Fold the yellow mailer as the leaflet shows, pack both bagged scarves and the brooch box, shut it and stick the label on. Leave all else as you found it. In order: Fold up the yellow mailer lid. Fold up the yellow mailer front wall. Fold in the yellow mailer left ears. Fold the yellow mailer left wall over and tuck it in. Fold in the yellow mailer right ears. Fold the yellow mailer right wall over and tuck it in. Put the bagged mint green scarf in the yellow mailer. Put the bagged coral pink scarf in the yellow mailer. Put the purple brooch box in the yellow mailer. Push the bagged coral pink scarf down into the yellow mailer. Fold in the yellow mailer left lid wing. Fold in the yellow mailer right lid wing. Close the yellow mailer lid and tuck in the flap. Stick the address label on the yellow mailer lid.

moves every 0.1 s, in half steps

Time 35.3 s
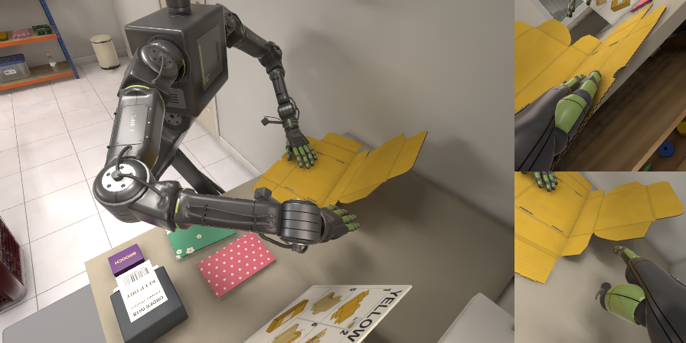C542 R533638344503600503571496570061t519573607i526644596m505653602r482648594l461625583e444586336 L538679461510593463477538590030t555396574i526356597m504346601r482355596l460377585e514609566

Ri500500501 Li499504504
R502498502 Li499503504
R500498502498500500500 Li499504505
Ri500500499 Li500504504m502514514
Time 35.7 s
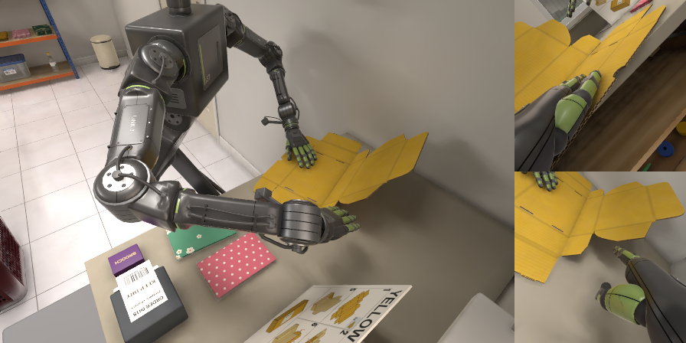C542 R533638344503600502571496570061t519573607i526644597m505653602r482648594l461625583e444586336 L538679461510593463477538590031t555396574i526356596m504346601r482356595l460377585e514609566

Ri501502498 Lr500502503
R487500517498500502500i501503496 L495504510i500503503m502515514r500502504
R470504540496500504500 L495478510i500505505
R455506560494500506500i500499500 L487464515
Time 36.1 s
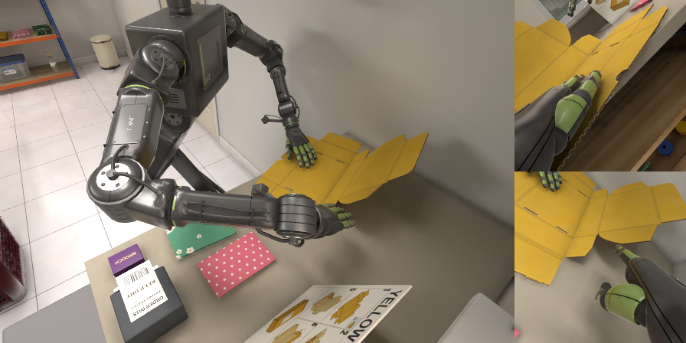C542 R530639348501600501571499570062t519573607i527646594m505653602r482648594l461625583e441585336 L538677461509593466476536590027t555396574i526359599m505351606r482357598l460377585e515607566

R444506573492500508500 L475466525506498502500i500499500m501511510r500500501
R445510585492500508500i500498502 L456476540504494500500i500497497m501509507r500499499
R457512592493500510500i500499501 L439486553502490500500i500497497m499495496r500498498
R479516591493500510500 L431494560500486500500i500498497m498487489e415502557
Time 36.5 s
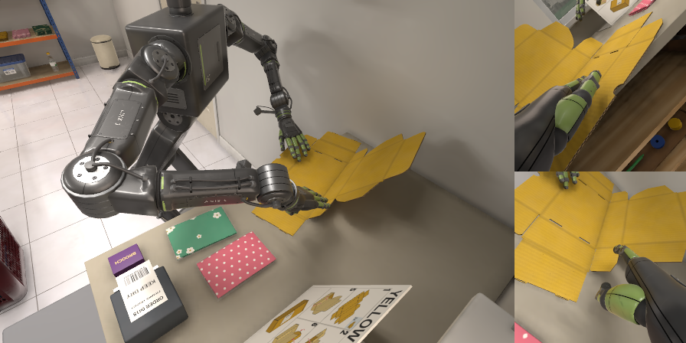C542 R519642366495600495571508570061t519573607i527644596m505653602r482648594l461625583e434581335 L530672469510594469472533590022t555396574i526358600m506361615r482357598l460377585e506605575

R501516586496500506500 L431496560498486500500i501497497m498487488e413494553
R515518587498500506500 L433498558498488500500m499492492
R525520589498500506500 L437500553500490500500m500496496
R531522592496500506500 L446510543500490500500i500499498
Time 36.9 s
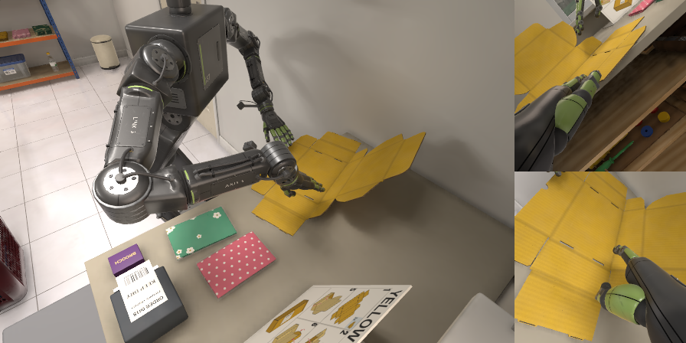C542 R522646385490599492570513570060t519573607i527643597m505653602r482648594l461625583e444590337 L515671482513594469463534586030t555396574i527356597m504347603r482356597l460377585e487603586

R531520592496500506500e578546530 L463530526498492500500i500500499
R531520592498500506500 L477550513498494500500i500501500m500499498
R531520588498500506500 L488562503498494498500
R528524580498500506500 L498558496
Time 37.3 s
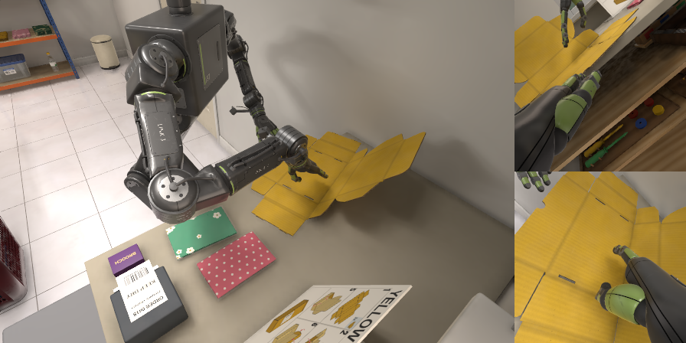C542 R529651404485598489570519569060t519573607i527643597m505653602r482648594l461625583e462600345 L510681486516593468459536584029t555396574i527357596m504347603r482356597l460377585e473609585

R521530561 L517536485m500499498
R514538539498500500500 L535512474m500499498
R507546520 L546498466m500498497
R504546508500500500500 L540494470
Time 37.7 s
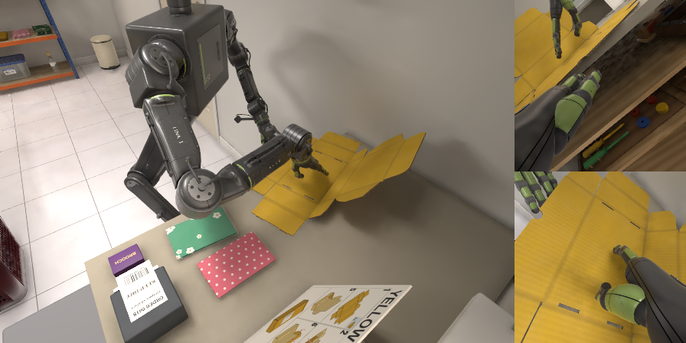C542 R532659414483598487569521569060t519573607i527643597m505653602r482648594l461625583e469607352 L517686481516593468458536583028t555396574i527357596m504349606r482356597l460377585e479615580

R500546502 L521494485m500497496
R498538502 L504490496
R494526500m499497504 L496472500
Rt499499501m500492509 L496456500500500500500
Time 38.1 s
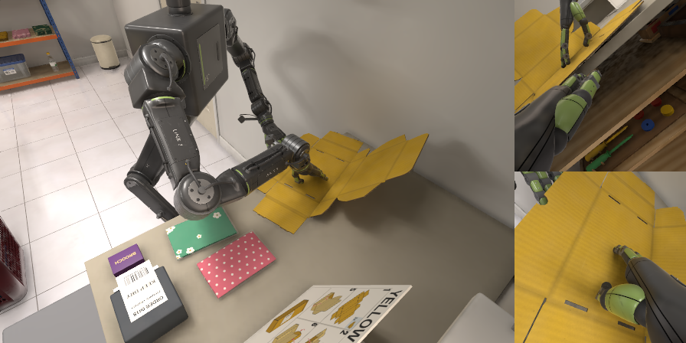C542 R533665415486598490570517569062t519574606i527643596m504659595r482648594l461625583e467609353 L519683479516593468458536584028t555396574i527357596m504349606r482357599l460377585e483614580

R496514498t499492506m501490512 L502452500502500502500
R498514496 L508452494r500497497
R501514490494496508500t499492506m502490512 L515446483504496500500r500496496
R503516482494494508500t499492506m503490512 L520446469504494500500r500495495
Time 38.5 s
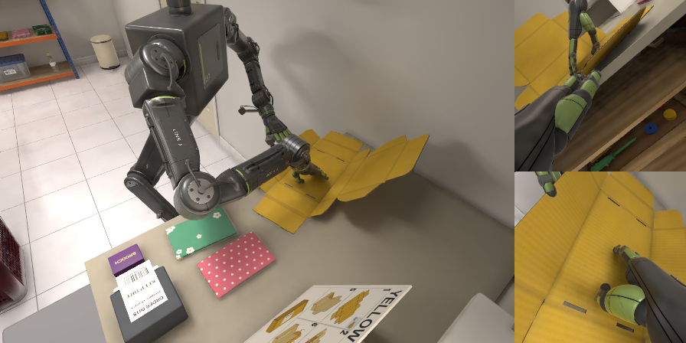C542 R534665415487599490569516570064t519571608i527643596m503656599r482648594l461625583e468609353 L520673478515594471456533584028t555396574i527357596m504349606r482359602l460377586e489609582

R507516476493492510500t499492506m504489512 L528450457504494500500m500497497
R510518472493490510500m505490511 L539456448502492500500r501492491
R512518473493488510500 L545466444502490500500m500495493r500491490e544528456
R512520473493486510500 L547478442502490498500r499491490e543532450
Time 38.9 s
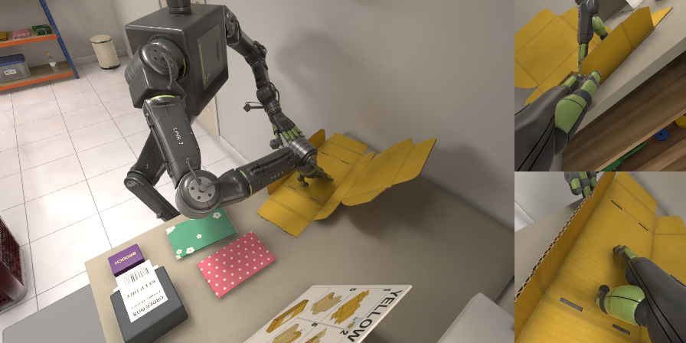C542 R538665411488599490566516574065t520569609i527643596m502654601r482648594l461625583e469608353 L527665469514596475450529582027t555396574i527357596m505351608r484358601l460378586e498612575

R513518473491486510500 L545494444502490498500r499494493
R516518469491486510500 L537504452502488500500m500492491r499496495
R518518467491486510500 L524504459500486502500m499492490r499500500
R520518467491486510500 L508504468500486500500m499494493r500501502
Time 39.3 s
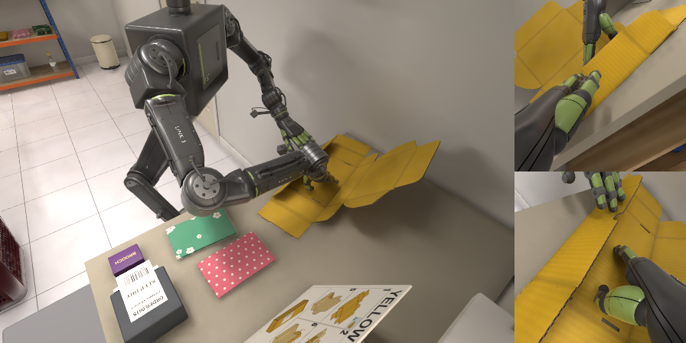C542 R543665406489599489558516580065t520569609i527643596m507655601r482648594l461625583e472607354 L534664459516596477443528577029t555396574i527357596m505348602r482351593l460378586e503620564

R518518469492486508500 L485498477500488498500m498495494r500502502
R516518471492488508500 L467496486498490498500m499495494
R513518473492490508500 L452502491496490498500r500502502
R513518473492492508500 L450516493496490498500m501499499
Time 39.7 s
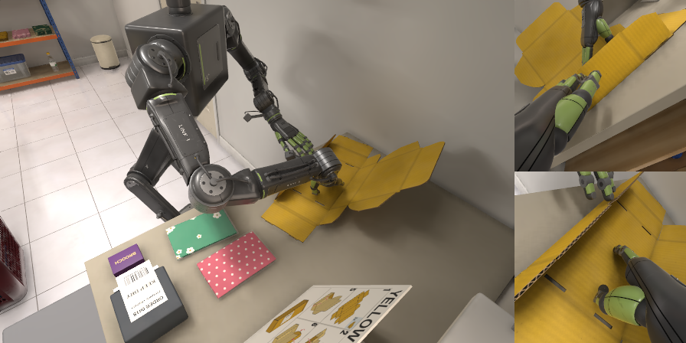C542 R547665402489599488550516585065t521569609i527643596m510655600r482648594l461625583e475606356 L528664456520595477437531572032t555396574i527357596m503342596r482354596l460378586e496626561

R511518475492494508500 L454528494498492498500m501499499
R507506478490496505500 L464530508500496498500m501500501
R501478484490498505500 L478518543502504500500m502503504e486474545
R495450490492504504500t510504497m490499501l499500500 L492504576504510502500m501505507
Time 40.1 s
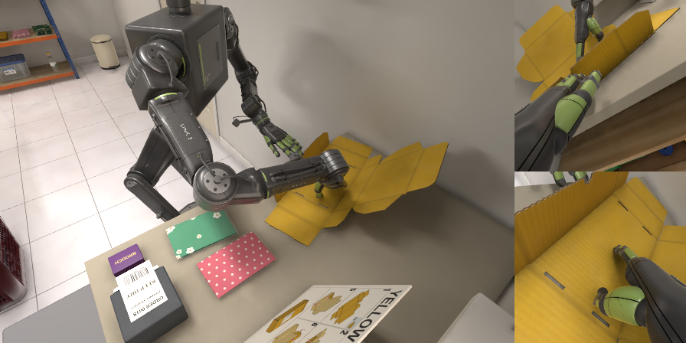C542 R549663398489598485546518587068t519564613i527643596m509651605r482648594l461625583e477604356 L520668459523594476436533570033t555396574i527357596m506339592r482355597l460378586e488628564

R484438501498516500500m489503495e485472473 L505492596504510504500m499506508
R471438510504530492500t508507494m494505494 L514484603504506504500m499504506
R457448514507542488500t503505495m501501498 L529480602504500504500
R449454513509550486500t500503497m504500500 L543476590504494506500
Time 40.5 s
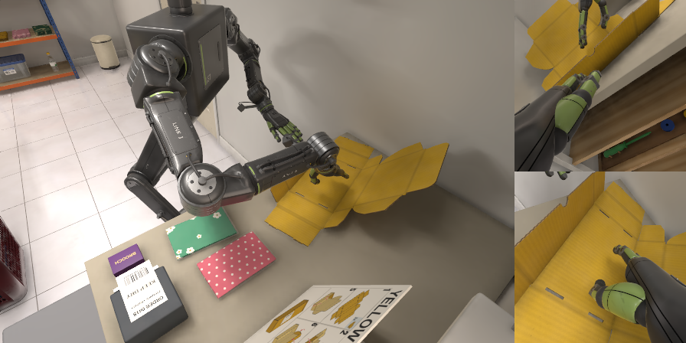C542 R544651400491599489564514576061t530572607i527643596m501654601r482648594l460625583e470600349 L524666480519595477439530573030t555396574i527357596m504346601r482355597l460378586e489608583

R449456513511552485500t499501499m504500501 L560468579506488506500m500499499
R453462515511552485500t497500500 L571460560508480506500
R457474522509554486500t498499501 L579452526510468509500
R463486526507554486500t499498502 L582446496509460511500
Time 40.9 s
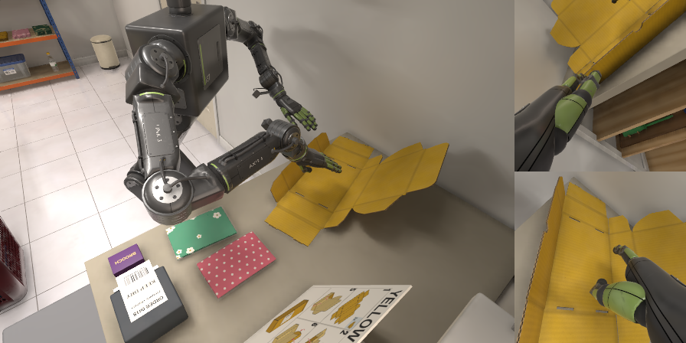C542 R534643404500600498589501545060t528573605i527643596m504654602r482648594l460625583e456599343 L539658493517597485426523564031t555396574i527357596m504345601r482355597l460378586e494595587

R470498530505554486500m500500499 L575446480509456513500e559542451
R476506533503554486500 L566452474509456513500
R478508533503554484500t500499501m500500499 L554456473507456512500
R478508533503550484500 L543458474505456512500
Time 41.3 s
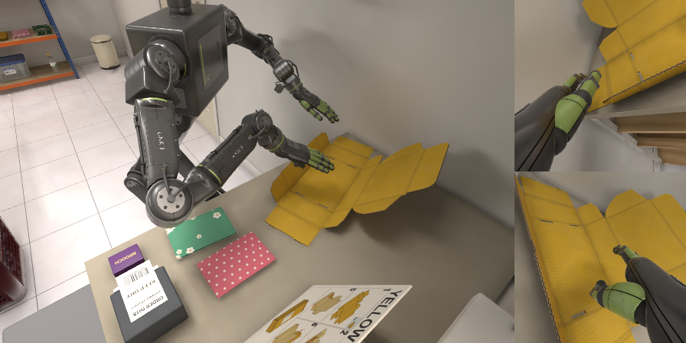C542 R529644411511599499599489506062t528571607i527643596m504654601r482648594l460625583e454610349 L554647488510599495408511536031t555396574i527357596m504345600r482355597l460378586e507605575

R478506531503546488500m500500501 L537460476505456512500
R483504523500536492500 L533462478503458512500e556524421
L529468482503462510500e554506433
R498500502498504498500 L521476487504472506500e539500448
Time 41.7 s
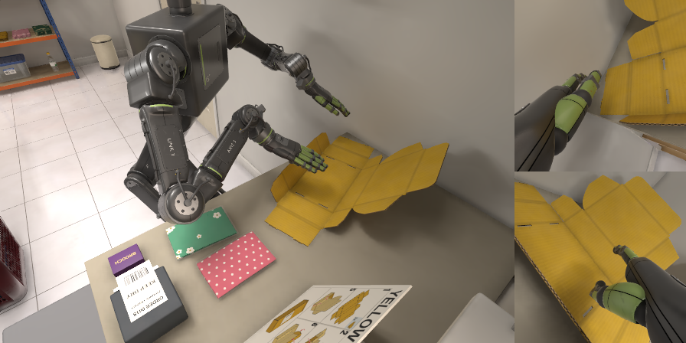C542 R526645416517598497597483480063t528571608i527643596m505654602r482648594l460625583e456621358 L561639484501600499400502505031t555396574i527357596m504345600r482355597l460378586e519610559

Rm500500499 L508486492502486504500e519498473
Le504500492
Rm500500499
hold
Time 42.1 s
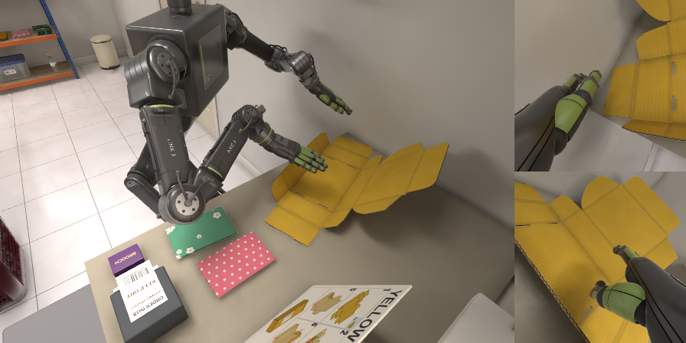C542 R526645416518598496596482480063t528571608i527643596m505653601r482648594l460625583e456621358 L562638483500600499400500499031t555396574i527357596m504345600r482355597l460378586e521610555

hold
hold
R498500498 L500500498
R498502500m500500501
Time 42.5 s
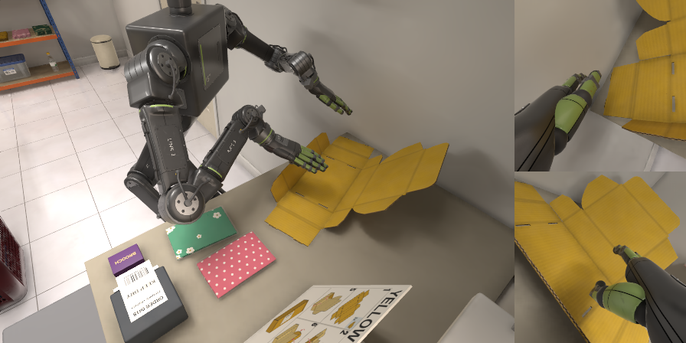C542 R526645416518598496596482480062t528571608i527643596m505653601r482648594l460625583e456621358 L563638482500600499400500499031t555396574i527357596m504345600r482355597l460378586e521610555

hold
hold
R498498500
Lt509505502i499501502
Lt528530514i497505505m500506505r501502502l501500499
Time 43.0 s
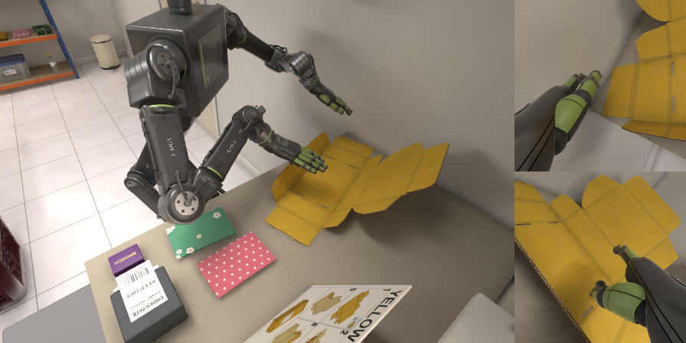C542 R526645416518598496596482480062t528571608i527643596m505653602r482648594l460625583e456621358 L563638482500600499400500499031t557397575i527357597m504345600r482355597l460378586e521610555

Lt526564530i495510508m500511506r502506504l503499499
Lt497593539i495511508m500521507r504507505l506498499
Lt452602525i497508505m500518502r504511505l508500501
Lt435580503l506499499
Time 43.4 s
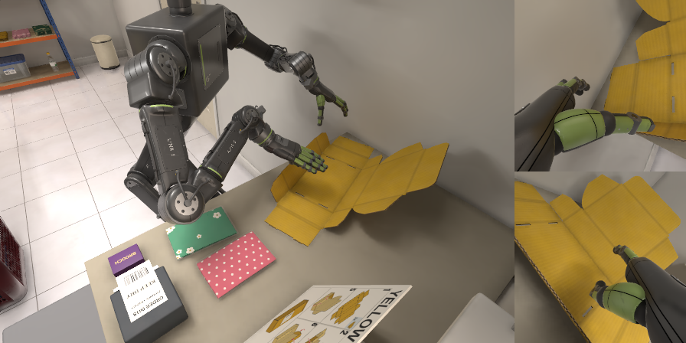C542 R526645416518598496596482480062t528571608i527643596m505653602r482648594l460625583e456621358 L563638482500600499400500499096t566490617i521369606m504366609r486364603l466376585e521610555

Lt453544492
Lt477519490
Lt492507493l501499499
Rt501500500 Lt495503496
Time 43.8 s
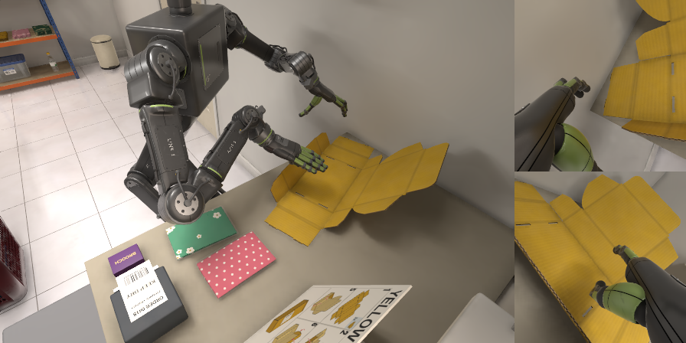C542 R526645416518598496596482480062t528571608i527643596m505653602r482648594l460625583e456621358 L563638482500600499400500499096t517535608i521370607m504370608r487369605l469375583e521610555

Rt501495504i499499502m500499500 Lt498501498
Rt502471516i497495505m500498501
Rt495429517i496490508m500488505r502493506l502500501
Rt488408498i495488508m500483505r504490507l506500501
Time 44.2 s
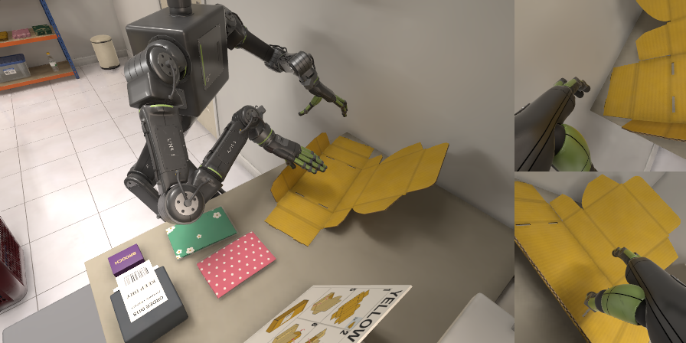C542 R526645416518598496596482480087t530542624i524638602m505649605r483646596l461625583e456621358 L563638482500600499400500499096t515536606i521370607m504370608r487369605l469375583e521610555

Rt486424484m499483503r505485508l508500500
Rm499492500l507500500
Rt498483488m500495499
Rm500498500
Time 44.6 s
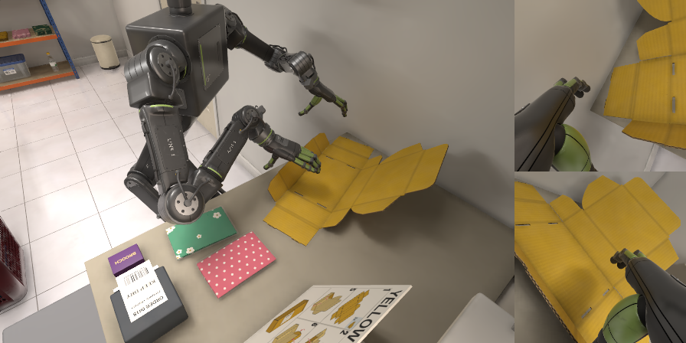C542 R526645416518598496596482480096t516466610i521630606m504632608r488631604l469623586e456621358 L563638482500600499400500499096t515536606i521370607m504370608r487369605l469375583e521610555

R498498502t499500499i500496503m500494504r500496504l502496504 Lt500497503i500504503m500504503r500505504l501503504
R497504526498514498500t498510508i500488510m500488510r500487510l502489511 Lt500490509i500512510m500512510r500513510l503510511
R493512560498532494500t498511509m500488510r500487510l502488511 Lt500489510r500513510l502510511
R492516580496540492500t499510508i500489509m500487509r500487509l500488510 Lt500490508i500511509m500512509r500513509l502511510
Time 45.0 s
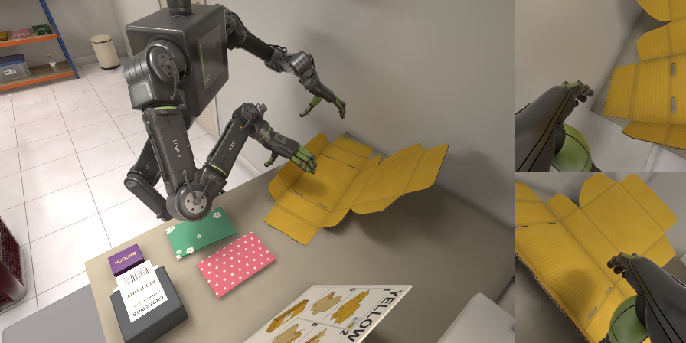C542 R526647421519598494593480469096t515472614i521621614m504621617r488621613l472612597e460627367 L563638482500600500400500499096t515528614i521379615m504379616r487379613l471383592e521610555

R492516580497540490500t500507504i500488508m500487508r500488508l500488508 Lt500493504i500512508m500512508r500512508l500512509
R495514554496528492500i500488507m500487506r500488506l500488507e511538589 L499502516496494500500t500495502i500513507m500512507r500512506l500511508
R501514516t500504502i500487506m500488504r500488504e490520540 L498508534490488501500t500496502i500514506m500512504r500512504l500510507
R504514494t500505503i500488503m500488501r500488501l501491504e484510507 L498512542486486501500t500495503i500512504m500513502r500512501l501508505
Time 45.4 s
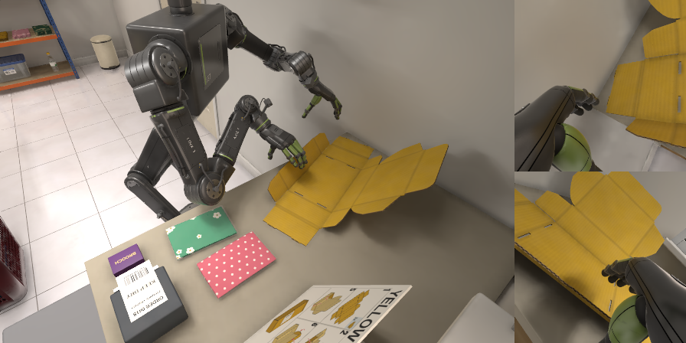C542 R526650432522597487584474452096t515480618i521607623m504605625r488606621l472598606e463636386 L563639486499600496400499495096t515520618i521394624m505393625r487394621l472396603e519610559

R507512490500500498500t500508505i500490502m500487501r500487500l500490503e482506499 L498512544484484503500t500493504i500508502m499511501r500513500l501507504
R507512490t500508504i500489501m500488500r500488500l500490502e482506501 L500512544484484503500t500492504i500513501m499513501r500512500l500508504
R506512492t500512503i500487500m500488500r500487500l500487501e482506501 L502514544484484503500t500488504i500511500m500512500r500513500l500509504
R506512492498500498500t500512502i500488500m500488500r500487500l500487500e488504499 L500514544486486503500t500488502i500510499m500511499r500513500l500510503
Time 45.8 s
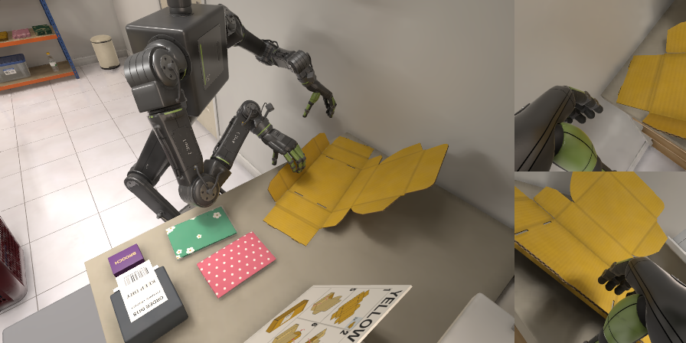C542 R527653431523597487584474452086t515490623i521591625m504590625r488590621l472584609e459638386 L563643496498599483401495483087t515511623i521410626m504409626r487410621l472407608e510608570

R506512492t500511501i500489500m500488500r500488500l500494500 L500512544486486501500t500490501i500509499m500512499r500512500l500511501
R507512490t500513500i500488500m500488500r500488500l500495500 L498512542486484501500t500488500i500511500m500510500r500505500l500510500
R507512490t500512500i500488500m500490500r500495500l500497500 L498512542486484503500t500488500i500506500m500505500r500504500l500504500
R506512492500500498500t500511500i500495500m500495500r500495500 L500512544484484503500t500488500i500505500m500503500l500503500
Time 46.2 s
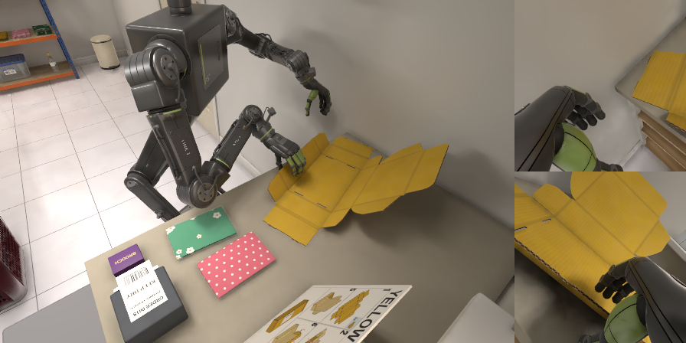C542 R529656429523596486583473452054t515506624i521576625m504575625r488575621l472575609e458638385 L563646505499596473404491473059t515496625i521421625m504422625r487421621l472419609e503603579

R506512492t500512500i500495500m500497500r500497500 L500512544484486503500t500489500
R504508494t500512500 L498508528490490501500t500496500i500504500m500502500
Rt500502500i500498500m500498500 Lt500498500i500501500m500501500
Rt501510499i500493499m500496499 L498498500t500495500i500502500m500501500
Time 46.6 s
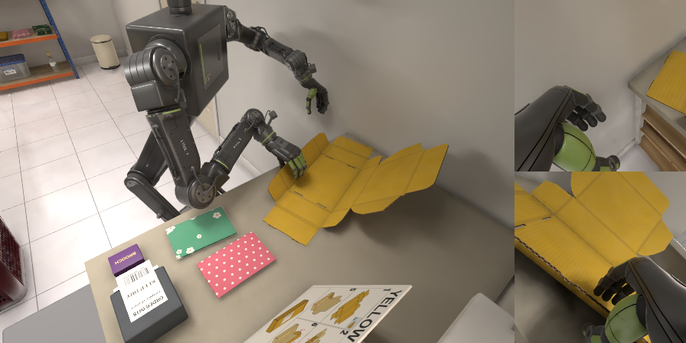C542 R531658428524596486583472452038t515518624i521571625m504572625r488572621l472574609e457638384 L564648511500594465407488467048t515487625i521425625m504423625r487423621l472421609e498598584

Rt500502500i500499500m500499500 Lt501484498i500506499m500504499
Rt501511498i500496499m500498499 Lt500498500i500500501m500500501
Rt500501500i500504500m500502500 Lt500502500i500497500
Lm500498501
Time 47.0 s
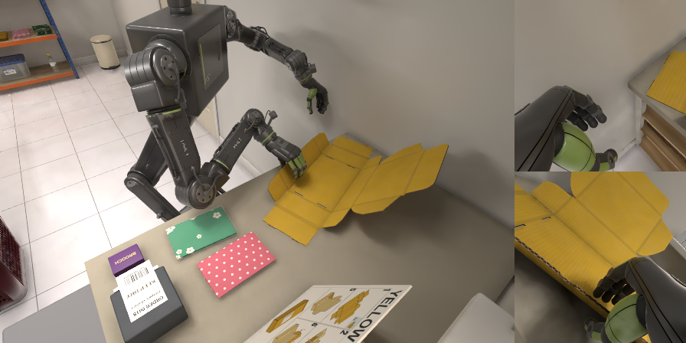C542 R531658428524596486583472452028t516525623i521568625m504569625r488572621l472574609e457638384 L564648511500594465406488467041t515481624i521425626m504424626r487423621l472421609e498598584

R496496500t499497501i500503501m500502501 Li500498500
hold
hold
hold
Rt500504500i500496500m500496500r500497500l500496500
